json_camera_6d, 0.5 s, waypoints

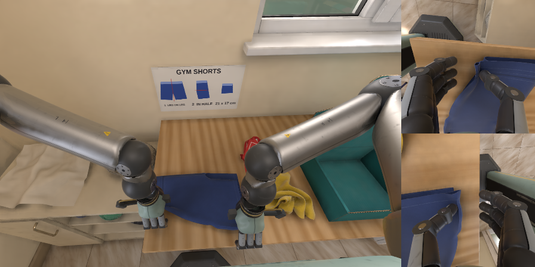R 133 310 522, 1 79 61, 7 61 -79, 39, tips 0 -29 145, 23 27 147, 0 27 147, -23 28 147. L -141 268 563, 1 66 75, -7 -75 66, 40, tips 0 30 145, 23 -27 147, 0 -27 147, -23 -27 147. Base. Camera 631, 0 -66 -75
{"right": {"position": [0.133, 0.310, 0.522], "rotation": [0.998, -0.044, 0.049, 0.065, 0.609, -0.791], "gripper": 0.039, "thumb": [0.000, -0.029, 0.145], "index": [0.023, 0.027, 0.147], "middle": [0.000, 0.027, 0.147], "ring": [-0.023, 0.028, 0.147]}, "left": {"position": [-0.141, 0.268, 0.563], "rotation": [-0.998, 0.056, -0.041, -0.069, -0.749, 0.659], "gripper": 0.040, "thumb": [0.000, 0.030, 0.145], "index": [0.023, -0.027, 0.147], "middle": [0.000, -0.027, 0.147], "ring": [-0.023, -0.027, 0.147]}, "base": [0.000, 0.000, 0.000]}

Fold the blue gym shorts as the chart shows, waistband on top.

{"right": {"position": [0.146, 0.276, 0.506], "rotation": [0.998, -0.047, 0.045, 0.064, 0.570, -0.819], "gripper": 0.039, "thumb": [0.000, -0.029, 0.145], "index": [0.023, 0.028, 0.146], "middle": [0.000, 0.028, 0.147], "ring": [-0.023, 0.028, 0.147]}, "left": {"position": [-0.151, 0.238, 0.527], "rotation": [-0.998, 0.057, -0.041, -0.070, -0.748, 0.660], "gripper": 0.039, "thumb": [0.000, 0.029, 0.145], "index": [0.023, -0.028, 0.147], "middle": [0.000, -0.028, 0.147], "ring": [-0.023, -0.028, 0.147]}, "base": [0.000, 0.000, 0.000]}
